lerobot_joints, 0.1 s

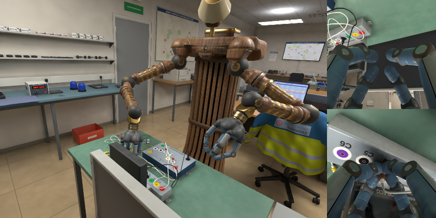R joints 35 69 -106 95 56 -62 -6, 718 -44 66, 26 18 -95, 23 94 24, 9, tips 0 -11 178, 12 0 179, 4 17 180, -17 -1 179. L joints 97 62 -94 131 62 -70 -38, 591 389 263, 53 -25 -81, -22 88 -42, 27, tips 0 25 177, 21 0 176, 0 -21 176, -21 0 176. Torso joints 397. Base. Camera 1219 665 661, -70 -65 -30, -69 72 5
{"right_j1.pos": 35.0, "right_j2.pos": 68.6, "right_j3.pos": -105.5, "right_j4.pos": 95.0, "right_j5.pos": 55.8, "right_j6.pos": -61.8, "right_j7.pos": -5.7, "right_grip.pos": 4, "right_thumb_x.pos": 0.0, "right_thumb_y.pos": -10.9, "right_thumb_z.pos": 178.2, "right_index_x.pos": 12.1, "right_index_y.pos": 0.2, "right_index_z.pos": 178.9, "right_middle_x.pos": 3.7, "right_middle_y.pos": 17.4, "right_middle_z.pos": 179.6, "right_ring_x.pos": -16.7, "right_ring_y.pos": -0.5, "right_ring_z.pos": 178.8, "left_j1.pos": 96.9, "left_j2.pos": 61.7, "left_j3.pos": -93.7, "left_j4.pos": 130.8, "left_j5.pos": 61.6, "left_j6.pos": -69.5, "left_j7.pos": -38.2, "left_grip.pos": 14, "left_thumb_x.pos": 0.0, "left_thumb_y.pos": 25.1, "left_thumb_z.pos": 176.7, "left_index_x.pos": 21.4, "left_index_y.pos": 0.0, "left_index_z.pos": 175.5, "left_middle_x.pos": -0.2, "left_middle_y.pos": -21.1, "left_middle_z.pos": 175.6, "left_ring_x.pos": -21.3, "left_ring_y.pos": 0.4, "left_ring_z.pos": 175.5, "t1.pos": 397.3, "forward.pos": 0.0, "left.pos": 0.0, "turn_left.pos": 0.0}

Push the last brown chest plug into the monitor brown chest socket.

{"right_j1.pos": 35.0, "right_j2.pos": 68.7, "right_j3.pos": -105.4, "right_j4.pos": 95.3, "right_j5.pos": 55.9, "right_j6.pos": -62.0, "right_j7.pos": -5.5, "right_grip.pos": 7, "right_thumb_x.pos": 0.0, "right_thumb_y.pos": -15.9, "right_thumb_z.pos": 178.2, "right_index_x.pos": 17.1, "right_index_y.pos": 0.2, "right_index_z.pos": 178.9, "right_middle_x.pos": 2.7, "right_middle_y.pos": 21.4, "right_middle_z.pos": 178.6, "right_ring_x.pos": -20.7, "right_ring_y.pos": -0.5, "right_ring_z.pos": 177.8, "left_j1.pos": 97.0, "left_j2.pos": 61.7, "left_j3.pos": -93.8, "left_j4.pos": 130.9, "left_j5.pos": 61.6, "left_j6.pos": -69.5, "left_j7.pos": -38.2, "left_grip.pos": 19, "left_thumb_x.pos": 0.0, "left_thumb_y.pos": 28.7, "left_thumb_z.pos": 179.4, "left_index_x.pos": 28.4, "left_index_y.pos": 0.0, "left_index_z.pos": 179.0, "left_middle_x.pos": -0.2, "left_middle_y.pos": -29.0, "left_middle_z.pos": 179.2, "left_ring_x.pos": -28.6, "left_ring_y.pos": 0.4, "left_ring_z.pos": 179.0, "t1.pos": 397.6, "forward.pos": 0.0, "left.pos": 0.0, "turn_left.pos": 0.0}
